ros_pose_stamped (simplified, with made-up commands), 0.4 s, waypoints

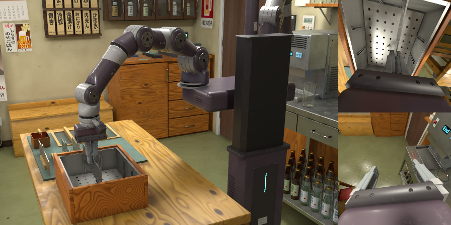R 370 -445 1181, 84 -22 -50, -11 -96 24, 94. L -123 672 960, 0 -1 -100, 3 100 -1, 6. Base. Camera -1310 957 1464, 87 -42 -28, -43 -90 0
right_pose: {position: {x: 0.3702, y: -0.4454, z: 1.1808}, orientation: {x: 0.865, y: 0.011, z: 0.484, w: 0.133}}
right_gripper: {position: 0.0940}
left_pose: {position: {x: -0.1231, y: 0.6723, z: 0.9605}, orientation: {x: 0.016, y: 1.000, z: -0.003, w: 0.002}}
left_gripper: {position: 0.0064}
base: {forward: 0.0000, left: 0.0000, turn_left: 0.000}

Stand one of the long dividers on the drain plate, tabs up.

right_pose: {position: {x: 0.3701, y: -0.4456, z: 1.1808}, orientation: {x: 0.865, y: 0.011, z: 0.483, w: 0.132}}
left_pose: {position: {x: -0.1230, y: 0.6714, z: 0.9321}, orientation: {x: 0.018, y: 1.000, z: -0.003, w: 0.002}}
left_gripper: {position: 0.0001}
base: {forward: -0.0001, left: -0.0001, turn_left: 0.000}
